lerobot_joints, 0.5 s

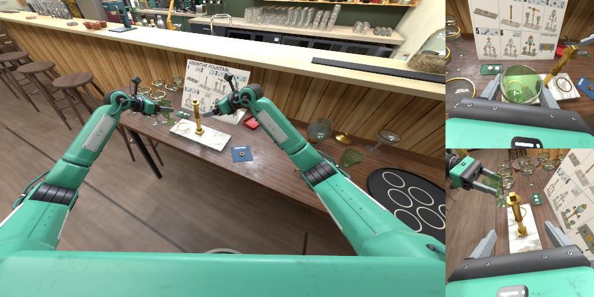R joints 56 14 -43 88 -119 63 -12, 721 61 203, 41 74 -54, 87 -48 0, 100. L joints 46 42 -28 88 -104 57 -23, 766 287 182, 64 -57 -51, -66 -75 1, 69. Torso joints 578. Base. Camera 135 3 587, 67 1 -75, 1 -100 0
{"right_j1.pos": 55.7, "right_j2.pos": 13.6, "right_j3.pos": -43.2, "right_j4.pos": 87.5, "right_j5.pos": -119.0, "right_j6.pos": 62.9, "right_j7.pos": -12.3, "right_grip.pos": 91, "left_j1.pos": 45.7, "left_j2.pos": 42.0, "left_j3.pos": -28.1, "left_j4.pos": 87.8, "left_j5.pos": -103.9, "left_j6.pos": 57.5, "left_j7.pos": -23.0, "left_grip.pos": 63, "t1.pos": 578.1, "forward.pos": 0.0, "left.pos": 0.0, "turn_left.pos": 0.0}

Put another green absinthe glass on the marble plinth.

{"right_j1.pos": 52.7, "right_j2.pos": 27.1, "right_j3.pos": -38.5, "right_j4.pos": 103.5, "right_j5.pos": -116.9, "right_j6.pos": 70.7, "right_j7.pos": -3.4, "right_grip.pos": 91, "left_j1.pos": 45.6, "left_j2.pos": 42.0, "left_j3.pos": -28.1, "left_j4.pos": 87.8, "left_j5.pos": -103.9, "left_j6.pos": 57.4, "left_j7.pos": -23.0, "left_grip.pos": 54, "t1.pos": 578.7, "forward.pos": 0.0, "left.pos": 0.1, "turn_left.pos": 0.0}
